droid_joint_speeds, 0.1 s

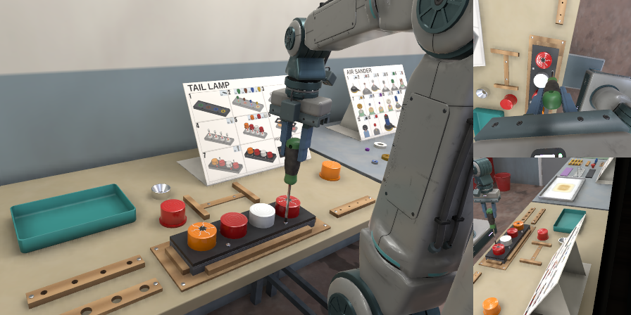R joints 17 -8 -4 115 -1 72 56, 372 -119 1073, 1 -1 -100, -97 -24 -1, 31. Torso joints 431. Base. Camera -117 388 1351, 74 -55 -40, -57 -82 6

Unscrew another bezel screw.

[-0.16, -0.01, -0.17, 0.01, -0.03, 0.01, -2.20, 1.00, 0.000, 0.000, 0.000, 0.00]
